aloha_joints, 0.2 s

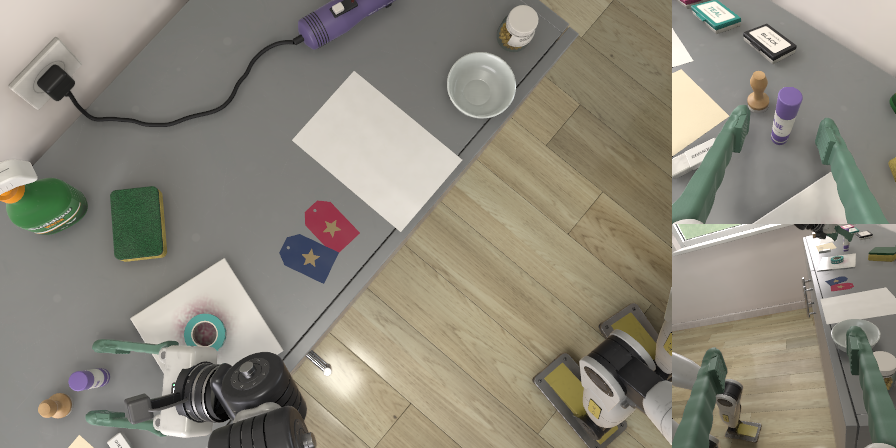R joints 101 39 -66 87 -60 46 -138, 553 -73 974, -32 90 -30, 95 31 -7, 124. L joints 65 81 -46 103 -39 -61 -46, 591 742 871, 52 66 -54, 78 -62 0, 70. Torso joints 353. Camera 470 485 1832, 12 -9 -99, -59 -81 1
[1.128, 1.414, -0.810, 1.802, -0.688, -1.060, -0.802, 0.57, 1.755, 0.686, -1.160, 1.526, -1.046, 0.806, -2.415, 1.00, 0.353]

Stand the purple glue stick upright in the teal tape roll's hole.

[1.124, 1.399, -0.830, 1.746, -0.588, -1.030, -0.889, 0.57, 1.755, 0.686, -1.160, 1.525, -1.047, 0.806, -2.416, 1.00, 0.353]
